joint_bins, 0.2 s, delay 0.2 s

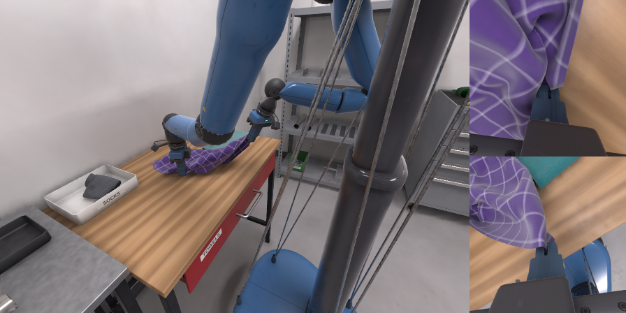R joints -15 -37 137 -6 -77 41, 294 -180 980, 40 1 -92, -39 -90 -18, 2. L joints -25 24 58 0 -81 -128, 528 11 856, 1 0 -100, -45 89 -1, 2. Torso joints 815. Base. Camera -43 548 1361, 43 -75 -50, -88 -48 -4

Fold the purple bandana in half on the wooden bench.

135 136 126 134 118 75 0 130 119 153 127 119 145 0 128 128 128 128
